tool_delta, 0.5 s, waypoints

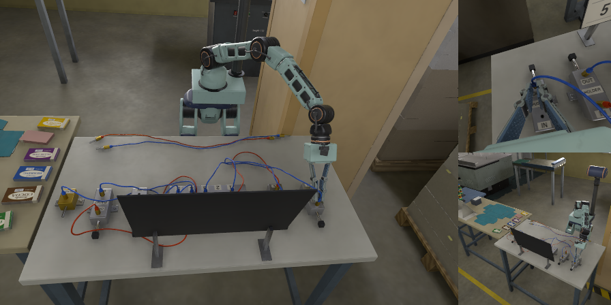R 386 801 677, 8 81 -58, -99 1 -12, 11. Base. Camera 1809, 6 68 73, 100 -9 0

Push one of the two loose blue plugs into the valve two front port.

R500500498500500500515
